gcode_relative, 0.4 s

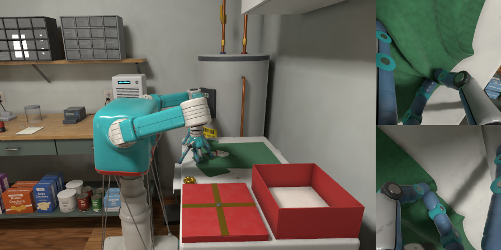R 348 -105 15, 0 0 -100, -37 93 0, 0, tips 0 -24 122, 85 0 118, 0 -15 116, -85 0 117. L 353 87 13, 1 -1 -100, -47 -88 0, 1, tips 0 3 123, 81 0 120, 0 -12 123, -81 0 120. Base. Camera 306 -1214 529, 0 96 -29, 100 -1 -2

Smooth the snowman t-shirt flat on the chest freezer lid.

T1 G91 G1 X1.3 Y-1.1 Z4.6 A0.0 B0.0 C0.0 S54.1
T1 M100 (thumb) 0.0 -16.9 5.9
T1 M100 (index) 6.2 0.0 -4.4
T1 M100 (middle) 0.0 47.8 12.0
T1 M100 (ring) -3.9 0.0 -3.8
T2 G91 G1 X0.0 Y0.0 Z0.0 A0.0 B0.0 C0.0 S0.0
